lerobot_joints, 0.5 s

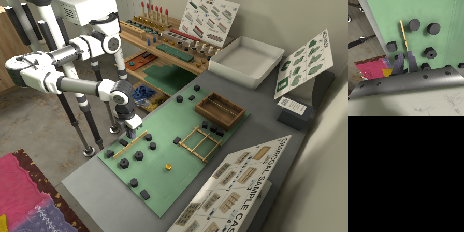R joints 97 94 -92 124 -88 86 -56, 567 -231 870, 0 0 -100, 99 -12 0, 13. Torso joints 611. Base. Camera 995 -563 1526, -38 58 -72, 82 56 2
{"j1.pos": 97.1, "j2.pos": 94.0, "j3.pos": -91.7, "j4.pos": 124.0, "j5.pos": -87.7, "j6.pos": 86.3, "j7.pos": -56.5, "grip.pos": 12, "t1.pos": 610.8, "forward.pos": 0.0, "left.pos": 0.0, "turn_left.pos": 0.0}

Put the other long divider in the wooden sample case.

{"j1.pos": 97.2, "j2.pos": 92.7, "j3.pos": -94.4, "j4.pos": 122.2, "j5.pos": -90.2, "j6.pos": 84.9, "j7.pos": -58.4, "grip.pos": 12, "t1.pos": 610.9, "forward.pos": -0.2, "left.pos": 0.0, "turn_left.pos": 0.0}
